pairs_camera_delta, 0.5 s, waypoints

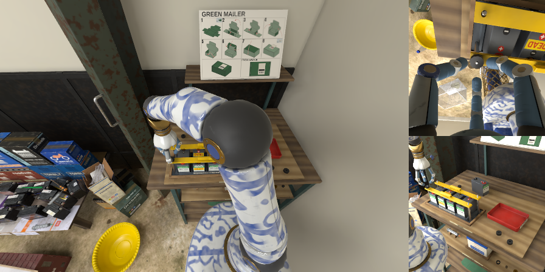R -150 81 643, 0 67 74, 94 25 -23, 35, tips 0 -25 147, 22 13 147, -22 13 146. Base. Camera 1548, 0 -67 -74

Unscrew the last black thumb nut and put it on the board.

position x=+0 y=+20 z=+21 rotation rx=-0.2 ry=-0.1 rz=-0.2 grip=-1 thumb thumb_x=+0 thumb_y=+0 thumb_z=+0 index index_x=+0 index_y=+0 index_z=+0 middle middle_x=+1 middle_y=+0 middle_z=+0 | base forward=+0 left=+0 turn_left=+0.0
